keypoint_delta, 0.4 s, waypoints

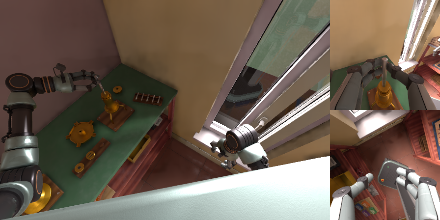R 246 685 185, 1 100 1, 56 0 -83, 51, tips 0 -35 146, 12 33 146, -12 34 147. L -292 470 448, 81 36 47, 49 3 -87, 5, tips 0 10 145, 12 -11 146, -12 -12 146. Base. Camera 770, 0 84 54, 100 0 0

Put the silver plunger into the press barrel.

R500500500497500504502500496t500500500i500500500m500500500 L500537500498499503502499495t500478489i500519491m500519491 B500500500
